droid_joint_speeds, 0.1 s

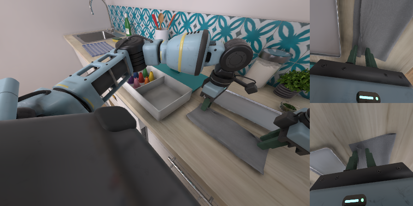R joints 136 23 -101 90 -73 77 -26, 540 -59 927, 0 15 -99, -100 0 0, 24. L joints 127 31 -87 93 95 -96 -29, 543 144 926, 0 1 -100, -100 1 0, 24. Torso joints 343. Base. Head 49 46. Camera 188 61 1245, 45 53 -72, 76 -65 0

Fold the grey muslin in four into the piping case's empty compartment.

[0.00, 0.00, 0.00, 0.00, 0.00, 0.00, 0.00, 0.78, 0.00, 0.00, 0.00, 0.00, 0.00, 0.00, 0.00, 0.78, 0.000, 0.000, 0.000, 0.00, 0.00, 0.00]
